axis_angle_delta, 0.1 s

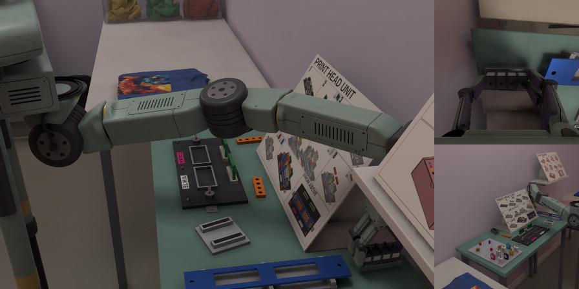R 729 -440 35, 3 17 -98, -98 18 0, 78. Base. Camera 182 -994 644, 33 82 -47, 93 -38 -1

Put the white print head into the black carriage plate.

position: -0.1 0.1 0.6; rotation: 0.01 0.04 -1.00 0.3; gripper: 6.9
base: 0.0 0.0 0.0
